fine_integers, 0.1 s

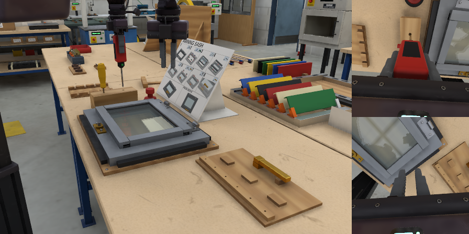R 348 -243 267, 1 1 -100, 42 -91 0, 17. L 543 148 247, 0 0 -100, -49 -87 0, 42. Base. Camera -361 -764 452, 76 53 -37, 57 -82 0
34750,-24292,26725,-30616,-6805,-102,1685,54307,14834,24659,-30385,7915,-65,4188,0,0,0

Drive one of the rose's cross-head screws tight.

34707,-24296,26727,-30614,-6801,-110,1686,52247,13849,26509,-30379,7905,-7,3198,-17,6,3
